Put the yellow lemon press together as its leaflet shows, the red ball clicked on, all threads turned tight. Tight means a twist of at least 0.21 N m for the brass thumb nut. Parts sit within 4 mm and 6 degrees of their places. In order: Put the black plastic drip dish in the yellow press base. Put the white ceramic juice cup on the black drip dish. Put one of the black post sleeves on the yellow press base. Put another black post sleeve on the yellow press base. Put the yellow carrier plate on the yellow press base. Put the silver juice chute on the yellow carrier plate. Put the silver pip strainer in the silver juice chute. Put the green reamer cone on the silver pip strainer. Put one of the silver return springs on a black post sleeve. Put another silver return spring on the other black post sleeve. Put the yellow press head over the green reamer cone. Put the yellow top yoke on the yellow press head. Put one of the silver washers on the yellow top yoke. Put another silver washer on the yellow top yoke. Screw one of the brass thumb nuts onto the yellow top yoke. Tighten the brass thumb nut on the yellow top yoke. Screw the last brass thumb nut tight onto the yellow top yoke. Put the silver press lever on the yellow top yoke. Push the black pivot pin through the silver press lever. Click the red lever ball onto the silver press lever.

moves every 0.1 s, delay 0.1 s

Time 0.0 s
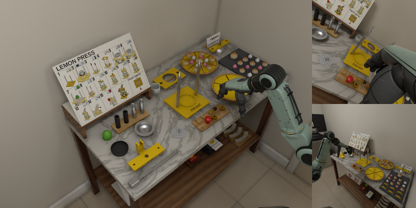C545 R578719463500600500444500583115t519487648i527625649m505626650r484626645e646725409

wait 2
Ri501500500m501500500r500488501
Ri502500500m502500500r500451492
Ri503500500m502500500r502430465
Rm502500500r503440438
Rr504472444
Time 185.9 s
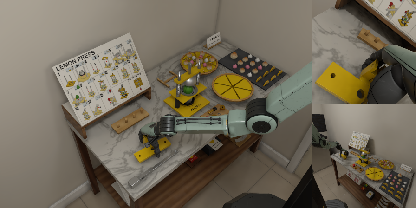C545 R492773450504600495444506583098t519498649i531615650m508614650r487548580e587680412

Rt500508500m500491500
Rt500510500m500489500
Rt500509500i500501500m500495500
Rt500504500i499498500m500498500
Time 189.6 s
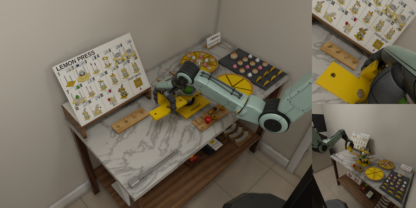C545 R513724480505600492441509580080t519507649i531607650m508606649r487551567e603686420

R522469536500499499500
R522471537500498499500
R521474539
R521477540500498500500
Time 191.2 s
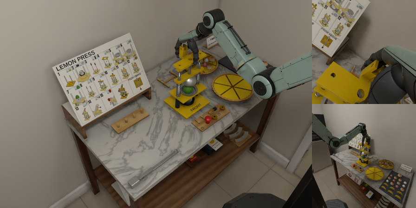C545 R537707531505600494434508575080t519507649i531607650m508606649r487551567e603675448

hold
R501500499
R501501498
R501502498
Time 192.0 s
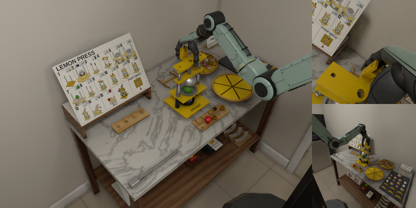C545 R537709531504600494435507575080t519507649i531607650m508606649r487551567e604676447

R500504499
R500503500
R501503500
R501503500
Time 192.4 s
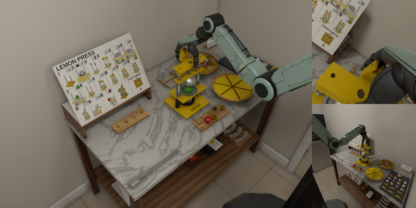C545 R537711531505600494435508575080t519507649i531607650m508606649r487551567e604677446

R500504499
R500504499
R500504499
R500504500
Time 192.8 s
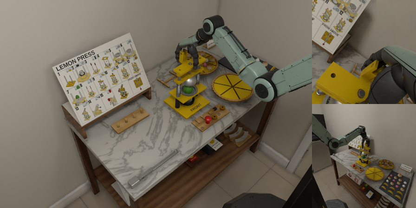C545 R537714531505600494435508575080t519507649i531607650m508606649r487551567e604677446

R501503500
R501503499
R500504499
R500504499
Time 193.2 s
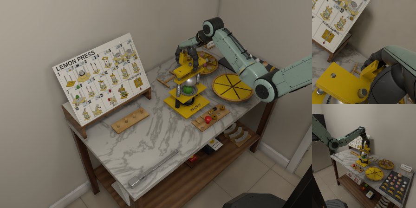C545 R537716531505600494435508575080t519507649i531607650m508606649r487551567e605677445

R500503499
R500503500
R500502500
R501502499
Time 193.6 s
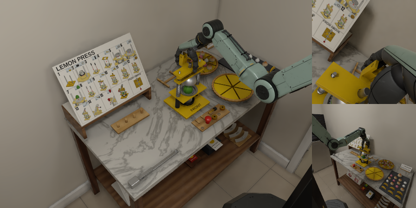C545 R537719531505600494435508575080t519507649i530607650m508606649r487551567e605678445

R501502499
hold
hold
hold
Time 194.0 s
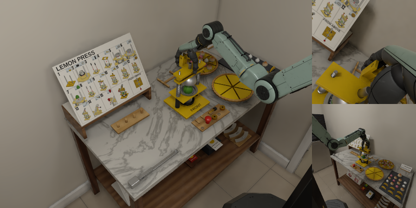C545 R537720531505600494435507575080t519507649i530607650m508606649r487551567e605678445

hold
hold
hold
R501497499
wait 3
R500500499t500518499i500496500m500489499
Rt500499500i500499500m500499500
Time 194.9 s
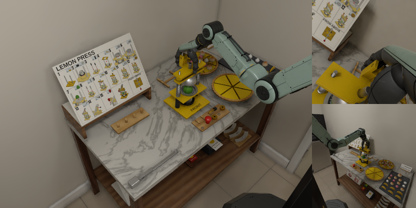C545 R537719531505600494435507575080t519507649i530607650m508606649r487551567e605678445

Ri500501500m500501500
hold
R501499499t500501500i500501500m500501500
Rt500499500i500501500
Rt500496500i500505500m500504500r500500501
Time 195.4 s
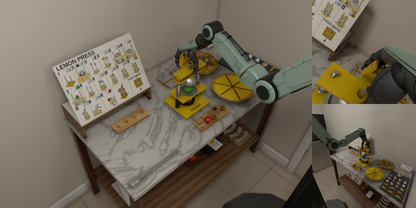C545 R537719531505600494435508575085t519505649i530609650m508609649r487551567e605678445

Rt501491500i500509500m500507500r500498506
Rt501494500i500509499
Rt501498500i500507499m501502500r500499506
Rt500501500m501499500r500499507
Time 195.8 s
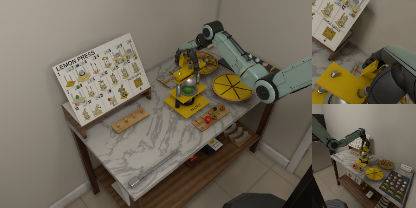C545 R537719531505600494435508575101t519497649i531619650m508615650r487549572e605678445

Rr500499506
hold
Ri500499500r500500502
Ri500498501
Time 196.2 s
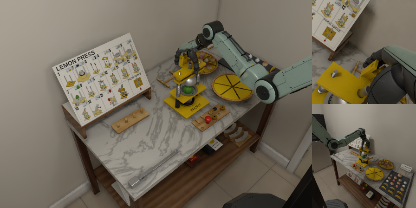C545 R537719531505600494435508575100t519498649i531621649m509614650r487548579e605678445

R500497500i500497501
R500491500i500497501
R500481500i500497500
R500471500
R500465500i500499500
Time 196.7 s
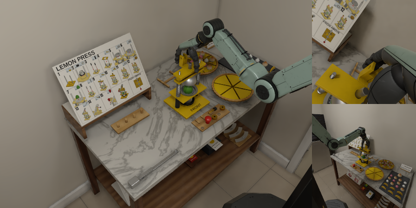C545 R537713531505600494435507575098t519498649i530617650m509614650r487548580e604677446

R500463499i500498500
R500468500
R499477500i500497500
R500488500
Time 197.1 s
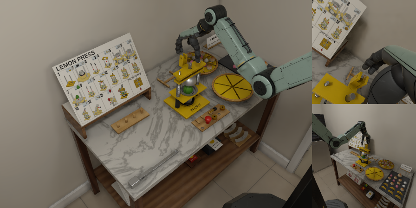C545 R537699531504600495435507575097t519498649i530615650m509614650r487548580e602674449

R500495500
hold
hold
hold
hold
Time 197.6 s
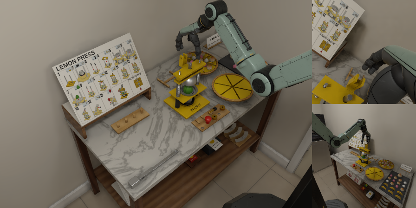C545 R537697531505600494435508575096t519498649i530614650m509614650r487548580e602674450

hold
hold
R499500500
hold
R500500500
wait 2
Rt500499500i499501500m499492499
Rt500496500i495505500m498469491
Rt500492500i492509500m498445465
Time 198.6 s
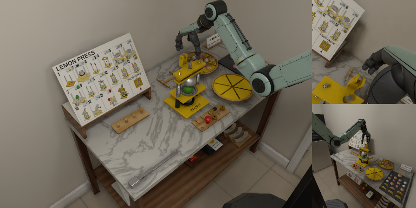C545 R537697531505600494435508575095t519498649i530615650m508609649r487548580e602674450

Rt500490499i492509498m500450447
R500500500i494506499m501472453
Rm501493479
Rm501498492
